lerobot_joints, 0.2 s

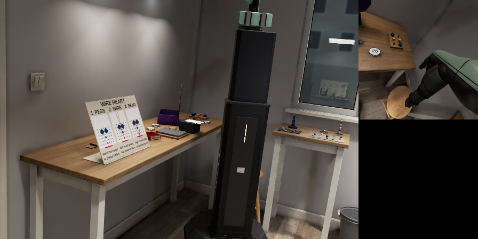R joints 27 4 125 28 -102 -37, 499 -99 180, -1 0 -100, 92 38 -1, 74, tips 20 -8 149, 19 118 150, 8 52 89, -13 49 80. Torso joints 764. Base. Camera -2255 495 581, 98 -4 -20, -3 -100 9
{"j1.pos": 27.3, "j2.pos": 4.0, "j3.pos": 125.1, "j4.pos": 27.6, "j5.pos": -102.1, "j6.pos": -37.2, "grip.pos": 64, "thumb_x.pos": 19.8, "thumb_y.pos": -7.8, "thumb_z.pos": 148.9, "index_x.pos": 19.4, "index_y.pos": 118.1, "index_z.pos": 150.4, "middle_x.pos": 7.6, "middle_y.pos": 52.4, "middle_z.pos": 89.5, "ring_x.pos": -13.2, "ring_y.pos": 48.6, "ring_z.pos": 79.7, "t1.pos": 763.7, "forward.pos": 0.0, "left.pos": 0.0, "turn_left.pos": 0.0}

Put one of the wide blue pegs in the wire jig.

{"j1.pos": 19.3, "j2.pos": 3.4, "j3.pos": 123.5, "j4.pos": 24.5, "j5.pos": -97.3, "j6.pos": -33.5, "grip.pos": 60, "thumb_x.pos": 19.7, "thumb_y.pos": -4.3, "thumb_z.pos": 148.5, "index_x.pos": 19.4, "index_y.pos": 116.2, "index_z.pos": 150.1, "middle_x.pos": 8.1, "middle_y.pos": 52.4, "middle_z.pos": 89.8, "ring_x.pos": -13.7, "ring_y.pos": 48.6, "ring_z.pos": 80.1, "t1.pos": 763.7, "forward.pos": 0.1, "left.pos": 0.0, "turn_left.pos": 0.0}
